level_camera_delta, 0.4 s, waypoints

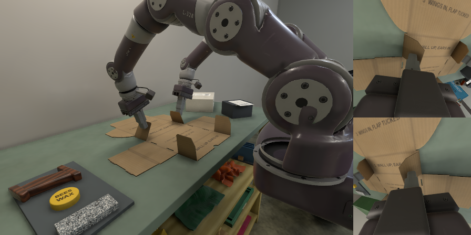R 6 225 809, -23 94 -26, 61 34 71, 0. L -134 226 646, 21 94 26, 61 -33 72, 0. Base. Camera 285, -1 30 96, 100 2 0

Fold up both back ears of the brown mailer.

R483528479500500500500 L518528521501500500500 B500500500
